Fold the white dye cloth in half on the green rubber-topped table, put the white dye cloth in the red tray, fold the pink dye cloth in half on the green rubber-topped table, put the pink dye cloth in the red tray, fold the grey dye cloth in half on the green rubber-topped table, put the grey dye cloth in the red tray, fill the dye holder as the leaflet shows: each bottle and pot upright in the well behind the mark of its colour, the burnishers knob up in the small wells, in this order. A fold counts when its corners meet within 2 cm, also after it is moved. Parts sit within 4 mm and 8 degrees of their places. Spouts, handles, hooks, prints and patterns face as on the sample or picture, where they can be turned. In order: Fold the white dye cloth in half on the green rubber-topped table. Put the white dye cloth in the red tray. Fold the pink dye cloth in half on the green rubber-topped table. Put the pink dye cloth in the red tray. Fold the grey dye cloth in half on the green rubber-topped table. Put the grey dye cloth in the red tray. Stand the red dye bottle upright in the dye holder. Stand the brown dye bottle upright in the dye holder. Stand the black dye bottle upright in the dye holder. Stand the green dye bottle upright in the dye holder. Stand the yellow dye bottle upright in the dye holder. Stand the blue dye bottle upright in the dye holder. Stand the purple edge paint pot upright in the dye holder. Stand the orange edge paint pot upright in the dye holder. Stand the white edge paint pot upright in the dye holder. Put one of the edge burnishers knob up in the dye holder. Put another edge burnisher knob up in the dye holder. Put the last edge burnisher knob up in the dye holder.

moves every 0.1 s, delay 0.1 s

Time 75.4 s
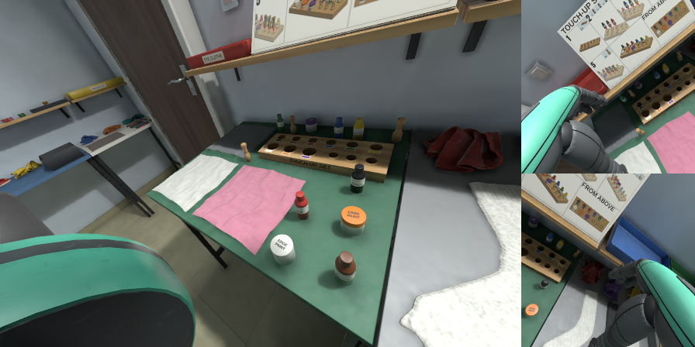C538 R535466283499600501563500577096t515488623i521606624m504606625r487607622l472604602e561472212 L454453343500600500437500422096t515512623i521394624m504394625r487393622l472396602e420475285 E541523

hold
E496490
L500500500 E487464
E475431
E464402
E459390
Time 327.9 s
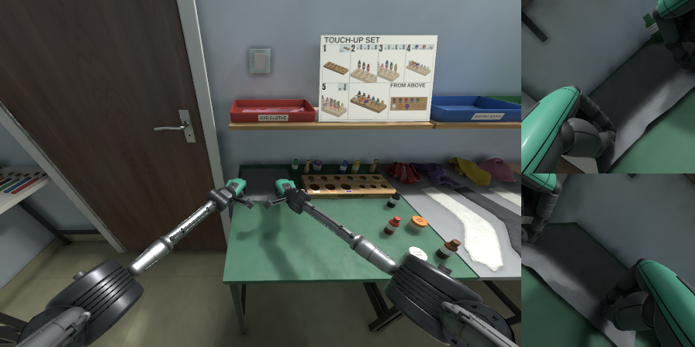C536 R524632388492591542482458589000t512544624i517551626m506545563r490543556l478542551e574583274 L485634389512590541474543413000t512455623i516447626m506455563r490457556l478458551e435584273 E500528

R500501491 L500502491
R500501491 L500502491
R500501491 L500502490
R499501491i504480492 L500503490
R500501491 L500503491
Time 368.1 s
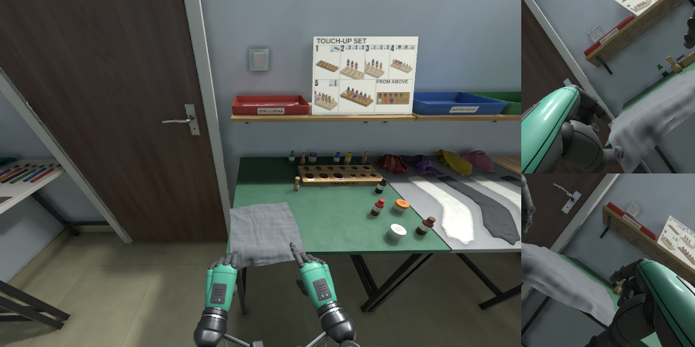C536 R527633318480566573483424563065t515492624i516602625m506543574r490540566l479539560e610586231 L481634319507561579494579439022t515479624i515427625m506457575r490460566l478461560e425603201 E500528

R500501501501500500500t500503501i500496501 L502504500501500500500t500506500i500494500
R501501501501499500500t500499500i500499500 L502504501t500501500i500499500
R501500501501499500500t500502500i500498500 L502505501t501506500i500495500
R500501501502499501500t500505501i500493501m500500499r500500499l500500499 L502505500t501501500i500500499
R500501501t500502500i500497500m500501500 L502504500501499499500t500506500i500495500
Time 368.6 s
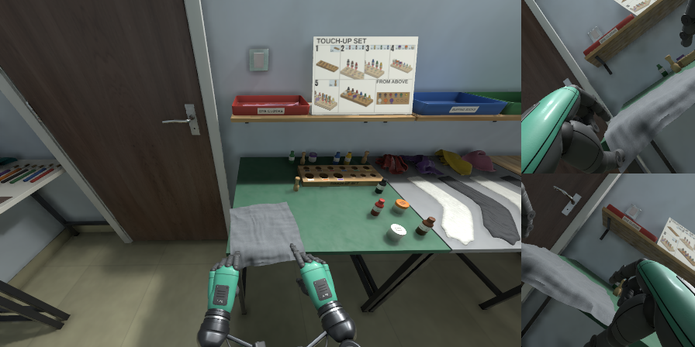C536 R527633319479564574483423562061t515494625i516598625m506543574r490540566l479539560e610586232 L482636319507560580494580440029t515484624i515423625m506457575r490460566l478461560e425604203 E500528

R501501502t499503500i499498500 L501504501t500501500i500499500
R501501502501499500500i499499499l501500500 L502505501t500506500i500494500
R501502502502499500500t500503499i500497499 L502505501501500500500t500501500i500499500
R501502502502499500500i500496500 L502505501t500506500i500494500
R501502502502499501500t500503499i500497500m500499500 L502505502501499500500t500501500i500499500
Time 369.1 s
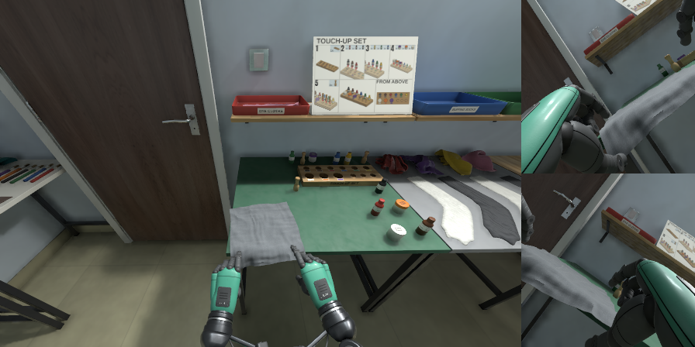C536 R528634320478562575483421559053t515499624i515592625m506544574r490540566l479539559e609587232 L483639319507559581496581442036t515489624i515418625m506457575r490460566l478461560e425605205 E500528

R501502502t500505500i500497500 L502506503t500506500i500494500
R502502502502499501500i500496500 L502506503t500501500i500499500
R502503502t500502500i500499500 L502507504t500506500i500494500
R502504502502499500500t500502500i500498500 L502506505501499500500t500501500i500499500
R501503503502499500500t500507500i500493500m500500499 L502505506t500506500i500494500
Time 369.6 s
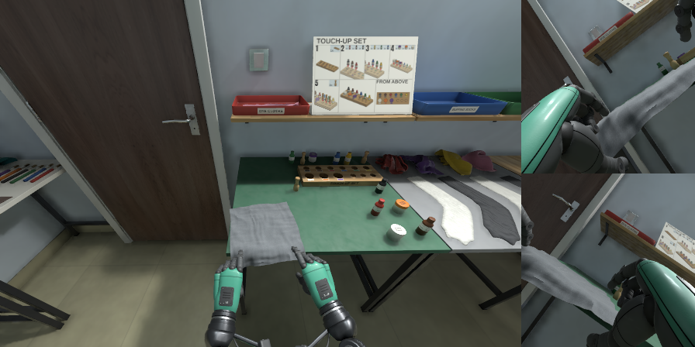C536 R528636321476559577482419556046t515504624i515588625m506543574r490540566l479539559e609587233 L484642321506558581497582442045t515494625i515412625m506457575r490460566l478461560e427606209 E500528

R502503504502498501500t500504500i500496500m500501500 L502503506t500506500i500494500
R501503504t500505500i500497500 L501502507
R501503503t500503500i500497500 L501500507
R501502504t500500501i500499500 L501500508
R501502505t500504500i500497500 L501499508
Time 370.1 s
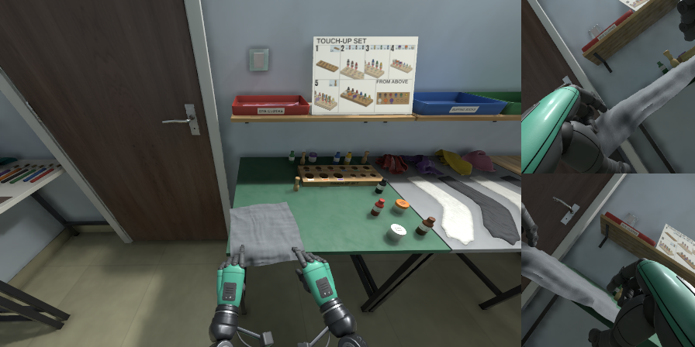C536 R529637323474557578482418554038t515510624i515581625m506544574r490540566l479539559e608587234 L485644325505558582497582443054t515500625i515406625m506457575r490460566l478461560e428608212 E500528

R501502505i500496500m500499499 L501499508
R501502505t500499500i500499500m500499500 L501498507i500501500
R501501505t500502500i500497500 L500497506t500498500i500503500
R500501505 L499495505t500501500i500501500
R500502505t500508499i500493499m500500499r500500499l500500499 L499493504t500498500i500501500
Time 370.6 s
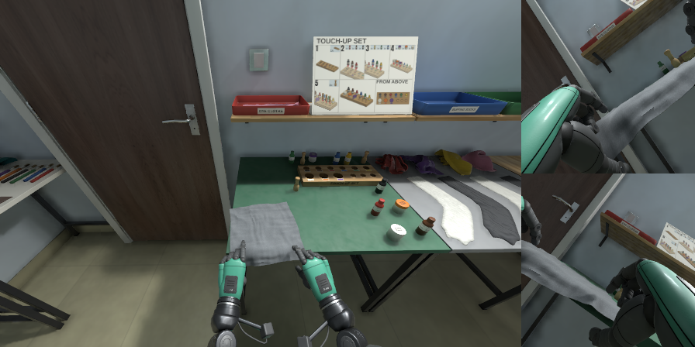C536 R529638326474557578482418554033t515513625i515578625m506543574r490540566l479539559e608588235 L485642329505558582497582443052t515499625i515408625m506457575r490460566l478461560e430608213 E500528

R501501505t500502500i500497500m500501500r500500501l500500501 L500492503t500495501i500506501m500500499l500500499
R501500504t500504500l500500501 L500494501t500498500i500503500l501500500e504500497
R500500503t500503500i500498500r500501500l500500501 L500496499t500497500i500504500
R499500502t501500500i499500500r500501500 L500497497t500495499i500502499
R499499502t500501500i500499500r500500499 L500498495t500497500i500504500m500500501
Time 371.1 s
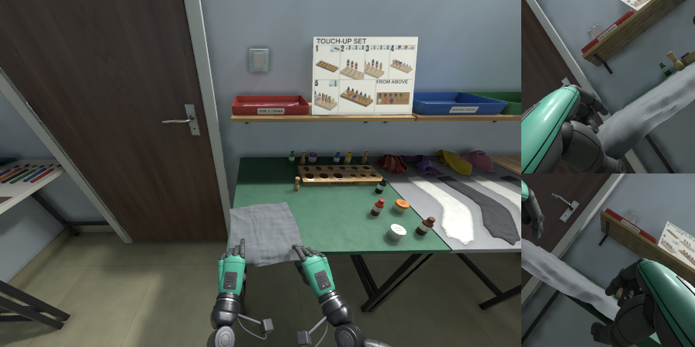C536 R529639328474557578482418555025t515518624i515574625m506544574r490541566l479539560e607589236 L485640329505558582497582442045t515495625i515413625m506457574r490460566l479461560e430608212 E500528

R500499502t500505499i500495499m500500499l500500499 L500498493t500497500i500505500
Rt500503500i500498500m500499500l501500500 L500498493t500496500i500505500
R500499501t500503500i500497500 L500498494t500497500i500505500
Rt500499501i500502501m500500501r500500501 L500498494t500497500i500505500
Rt500501500i500499500 L500499494t500497500i500505500
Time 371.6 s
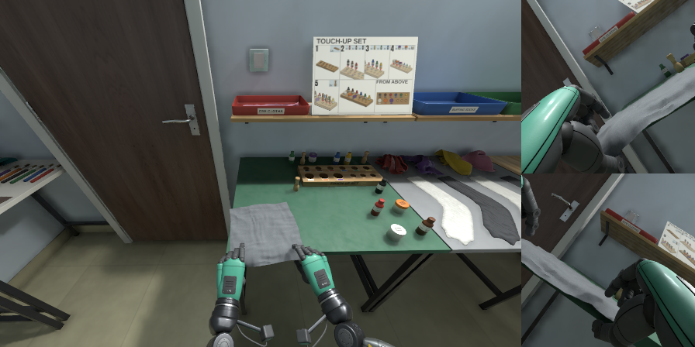C536 R529639329474557578482418555021t515521624i515572625m506543574r490540566l479539560e607589236 L485639326505558582497582442038t515490625i515419625m506457575r490460566l479461560e430607210 E500528

R500499500t500507499i500493499m500501499r500500499l500501499 L500499495t500496500i500505500
R500498500t500501500i500499500m500501500r500500499l500501500 L500498496t500491500i500505500
Rt500506499i500495499m500500499l500500499 L500498497t500497500i500505500m500500499
R500498500t500499500i500501500m500500501r500500501l500500501 L500498497t500501500i500501500
Rt500504499i500495499m500500499r500500499l500500499 L500498496t500498500i500504500
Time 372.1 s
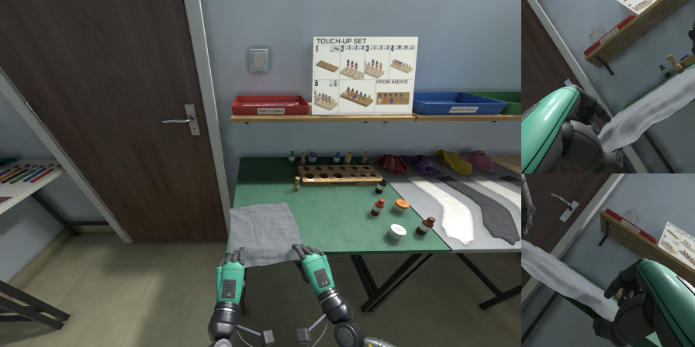C536 R529638329474557578482418555015t515526624i515568625m506544573r490540565l479539559e607588236 L485638324505558582497582443028t515485625i515427625m506457574r490460566l479461560e429607208 E500528

R501498500t500498501i500502501m500500501r500500501l500500501 L500498496t500495500i500504500
Rt500504500i500496500m500500499r500500499l500500499 L501498497m500500501
Rt500498501i500502501m500500501r500500501l501500500 L501498498t500494500
R500499500 L500499499t500498500
Rl500500501 Lt500494499i500506499m500500499l500500499
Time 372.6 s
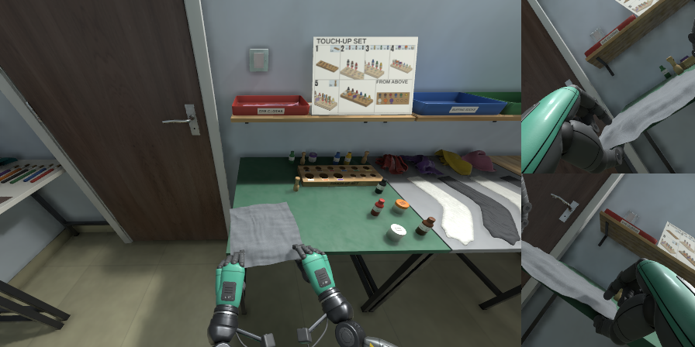C536 R530637329474557578482418555015t515526624i516569625m506543574r490540566l479539559e607588236 L486637322505558582497582442020t515478625i515430625m506457574r490460566l479461560e428606207 E500528

Lt500497500i500501500m500499500l499500500
Lt500498500
Lm500500501
Rt500502500i500497500 Lt500498500i500501500l501500500
R500500499t500506499i500495499r500500499l501500499 L500500499t500495499i500505499m500500499
Rt500503500i500497500r499500500l501500500 Lt500497500i500502500m499500500
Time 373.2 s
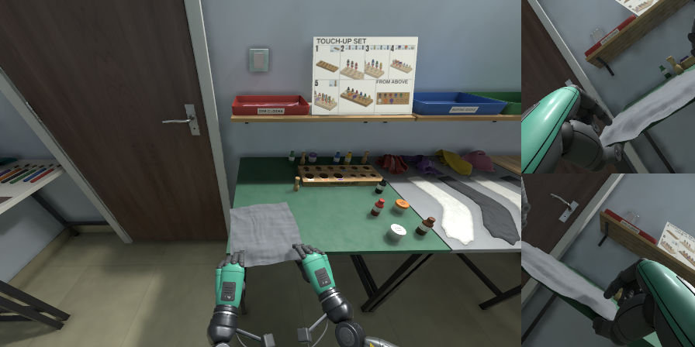C536 R530637329474557578482418555014t515526624i516567626m506544574r490540566l479539560e607588236 L485637322505558582497582443014t515474624i515433625m506457574r490460566l479461559e428606207 E500528

R500499498t500503499i500498499r500500499 L500499498t500497500i500502500
R501499498t500506499i500494499m500500498r500500498l500500499 L500499498501499500500t501493499i501506499m500500498r500499498l500500499
Rt500503500i500496500m500500501r501500500l500499500 Lt500496500i500504500m501500500r500499500l500500501
R501500499t500502500i500498500m500500499l500500499 L500500499500500500500t500497499i500503499l499500500
Rt499498501i499501501m500500501r500500501l500500501 L500499499t500494498i500506498m500500499r500500499l500500499
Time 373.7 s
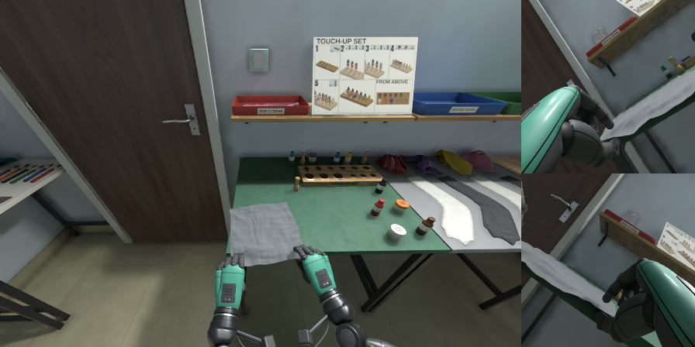C536 R530637328474557578482418555006t515532624i516562625m506543574r491540565l479539559e608588236 L485637321505557582497582443006t515468624i516438625m507457574r490459565l479461560e428606206 E500528

R500499498501500499500t500502501i500497501 L500499498t500498500i500502500m499500501r500500501l501500500
R500499498t500503500 Li500500501l501500500
R501499498t500505500i501494500 L500500498t499501502i499499502l500500501
Rt500505500i501493500 Lt500498501i500502501
R501500499t500504500i501493499 L500500499t500496500i500504500
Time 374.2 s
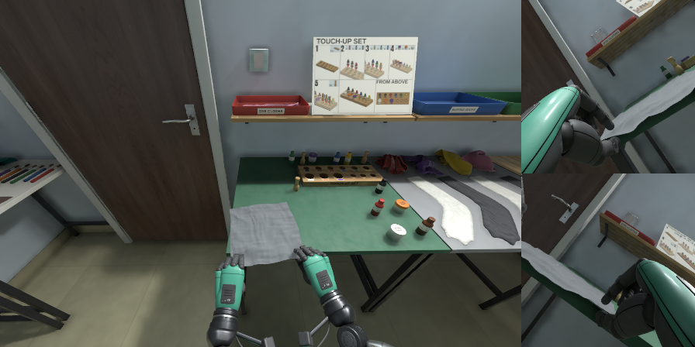C536 R530637327474557578481418554001t515535624i516558626m506543574r490540566l479539560e608588236 L485637321505557582497582443003t515466624i515439626m506457574r490459566l479461560e428606206 E500528

R500500499t500505500i501493499 Lt500494500i501506500
Rt500505500i501494499 L500500499t500495500i501505500
Lt500496500i501505500
Rt500507500i501495499 Lt500495500i501506499
Rt499508499i500494498 L500499500t500494500
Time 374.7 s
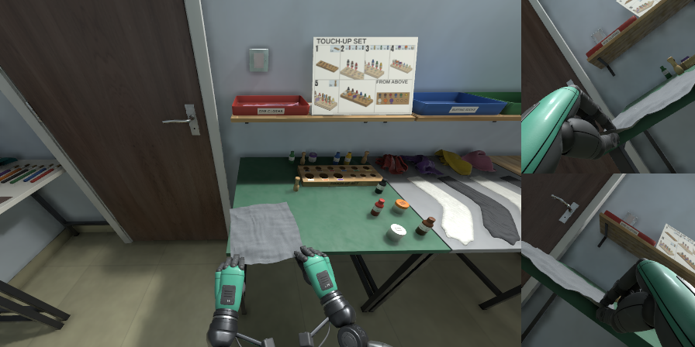C536 R530637327474557578481418554000t515539626i517553626m506543574r490540566l479539560e608587235 L485637320505557582497582443000t515460625i517446626m506457575r490459566l479461560e428606206 E500528

Ri500497499 Li501506498
Rt500510496i501491497l500500499 Lt500493499i501506498
Rt502517493i503484494m500500497r500500497l501500497 Lt500495498i500504499
Rt502522491i504480491 Lt501487496i501512497m500500498r500500498l500500499
Ri503480491m500500497r500500497 Lt502481493i503518493m501500497r500500497l501500497
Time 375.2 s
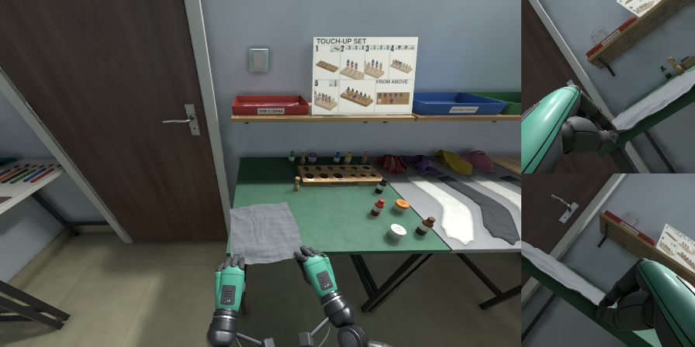C536 R530637327474557578481418554000t516538626i518551625m506544572r490540564l479539558e608587235 L485637320505557582497582443000t515459626i516446626m506457575r490459566l479461560e428606206 E500528

Rm500500497r500500497l501500497 Lt502477492i504521492
Rt502523492m500500497 Lm500500497r500500497
Rm500500497r500500497 Lm500500497r499500497l501500497
Rm500500497r500500497l500500498 Lt503477491i504520491m500500497
R500499500m500500497l500500498 Lm500500497r500500497
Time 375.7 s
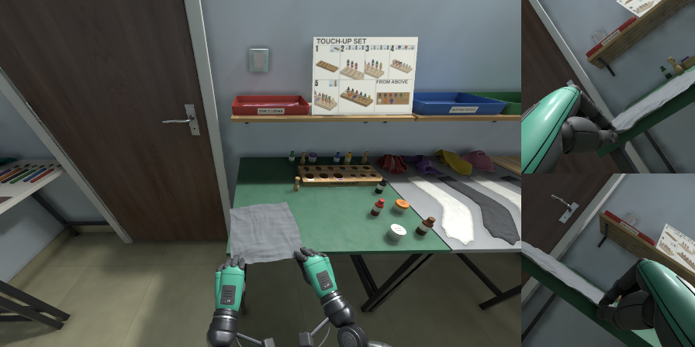C536 R530637327474557578481418554000t516540626i518553626m506544568r490540560l479539554e608587235 L485637320505557582497582443000t514458626i517448626m506457570r490460562l479461556e428606206 E500528

R500496499499501501500m500500497r500501497 L500497500m500500497r500499497l500500498
R500493498498502502500m500500497l500501498 L500494499499499498500t503478492i504521491m500500497l500500498
R501492496497503503500m500501498 L500491498498499497500m500500497r500499497l500500498
R501491496497503504500m500501498r499501499 L499490498498499496500m500500497l500499498
R500490495497503504500m500501499l500501499 L499490498498499496500m500499498r500499498
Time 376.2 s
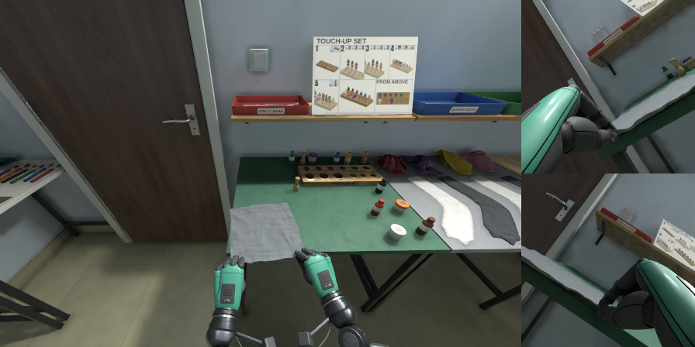C536 R531634326475559577486419557000t516540626i518553626m506544564r491541557l479540552e609587234 L485634320506558581500581441000t514457625i516447626m506456565r490459558l479461553e429606204 E500528

R500489495496503504500r499502499 L499489498498499496500m500499498
R501488494496503503500 L500488498498500496500r499499499l500499499e507497489
R501487493496503502500l500501500 L500488497497501497500m500499499r499499499e508497487
R500486491496504501500 L500487496496501498500l500499500e504496488
R500486490496504500500r500501500 L500486494496502499500l500499500e499496490
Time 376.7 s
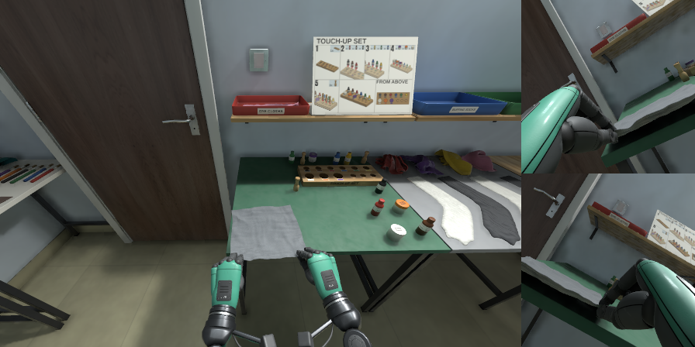C536 R531629322476563574494423563000t515540626i518553626m506545563r490542556l478542551e611584232 L485629318510562578505578437000t514457625i516447626m506455563r490458556l478459551e431604199 E500528

R500485489495503500500 L500485494496503499500e495495493
R500486488495503500500 L500486494495504500500e495495493
R500485490495503499500 L501485494495504500500
R500486491495503499500 L501485495495503500500
R500485493495502500500 L499485497495501500500
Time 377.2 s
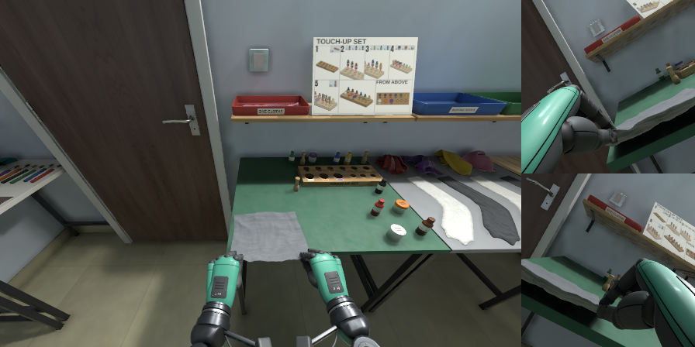C536 R528621317480569569497429570000t515540626i518553626m506545563r490543556l478542551e612581232 L483621315514568572503572431000t514457625i516447626m506455563r490457556l478458551e428602194 E500528

R501485495494502500500 L499485498494501500500
R501486497494501500500 L501486498493501499500e493502505
R500487497494501500500 L501487498494501500500e493502507
R500488497495501500500 L501488498495501500500e492502508
R500489498495501500500 L500489499495501500500e492502509
